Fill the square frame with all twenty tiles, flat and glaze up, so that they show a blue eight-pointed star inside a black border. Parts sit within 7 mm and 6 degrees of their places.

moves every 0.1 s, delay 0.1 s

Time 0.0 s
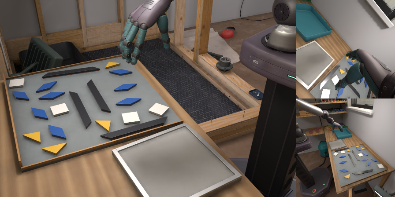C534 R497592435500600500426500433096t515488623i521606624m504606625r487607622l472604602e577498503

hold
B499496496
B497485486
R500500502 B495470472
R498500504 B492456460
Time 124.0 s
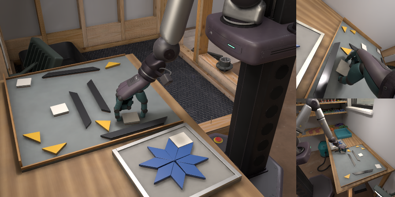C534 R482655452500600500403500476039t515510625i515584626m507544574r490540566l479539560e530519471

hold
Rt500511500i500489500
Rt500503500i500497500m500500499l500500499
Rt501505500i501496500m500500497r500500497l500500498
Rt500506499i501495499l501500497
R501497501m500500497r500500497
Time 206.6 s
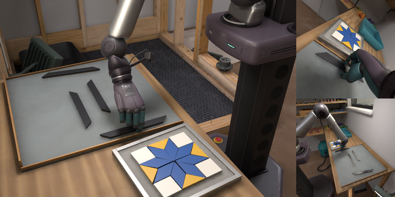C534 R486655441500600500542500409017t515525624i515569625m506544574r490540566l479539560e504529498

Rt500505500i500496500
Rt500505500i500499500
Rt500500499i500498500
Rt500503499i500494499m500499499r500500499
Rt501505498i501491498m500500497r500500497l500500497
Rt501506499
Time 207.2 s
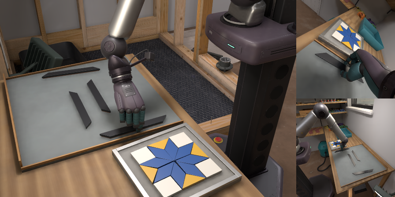C534 R487655441500600500542500409011t515528624i515566626m506544574r490540566l479539560e504529498

R500498501t501507499i501493498m500500497r500500497
R500494501m500500497r500500497l501501497
R501487500m500500497
R502480499m500500497r500500497
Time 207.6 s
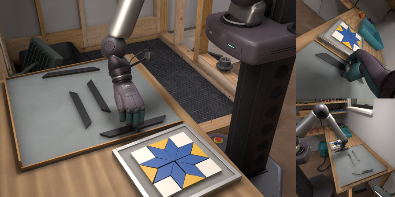C534 R486655441500600500542500409010t515529624i515564625m507544571r490540562l479539556e504529498

R505475496500499500500t500507498m500500497r500501498l500501498
R510473491500498500500
R516476484500497500500
R522483477500496500500m500500498r500501499
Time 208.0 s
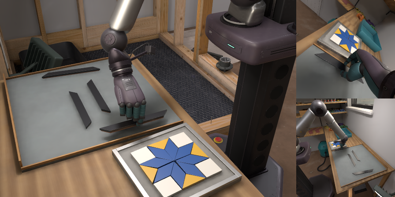C534 R487649440500600500543500410010t515529624i515564625m507544567r490541560l479541553e508524498

R524491475500495500500
R523498476500495500500
R520502480500496500500e504502485
R515504485499497500500e502504487
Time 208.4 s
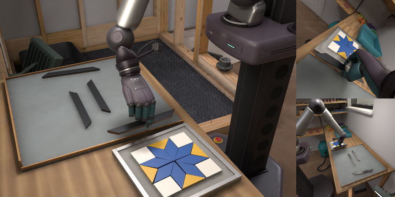C534 R495645432500600501548501412010t515529624i515564625m507544565r490541559l479541553e511522493

R511504490e501504491
R506503495e499504494
R504502498e499503497
Re499502498
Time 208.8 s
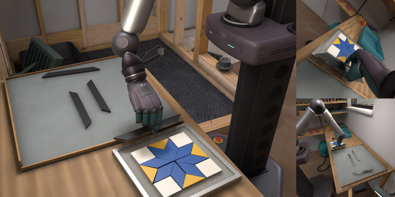C534 R498646428500600500549500413010t515529624i515564625m507544565r490542559l479541553e512523491

hold
hold
hold
R500500501
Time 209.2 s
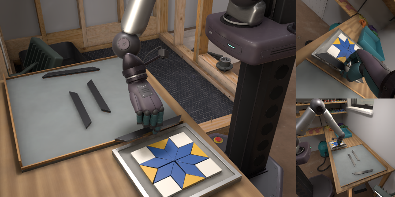C534 R499647428500600500549500413010t515529624i515564625m507544565r490542559l479541553e512523491

R500502501
R500505501501500500500
R500507501
R501509501
